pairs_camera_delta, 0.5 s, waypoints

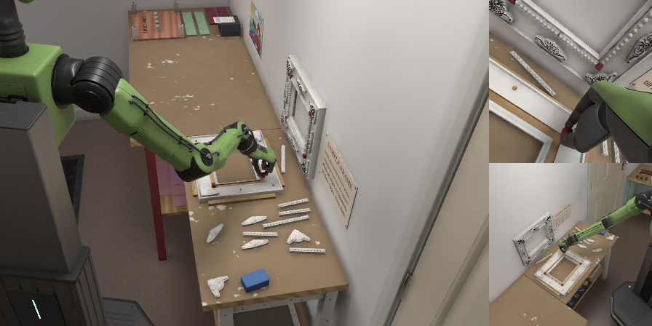R 67 34 1693, -2 77 63, 98 -10 15, 3, tips 15 34 125, 16 58 126, 7 45 63, -10 43 56. Base. Camera 1171, 3 -77 -64

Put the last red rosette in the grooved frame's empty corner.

position x=+1 y=+11 z=+9 rotation rx=+0.6 ry=-0.5 rz=+0.9 grip=-3 thumb thumb_x=+2 thumb_y=+11 thumb_z=-3 index index_x=+1 index_y=-11 index_z=-4 middle middle_x=+0 middle_y=+0 middle_z=+1 ring ring_x=+0 ring_y=+0 ring_z=+0 | base forward=+0 left=+0 turn_left=+0.0
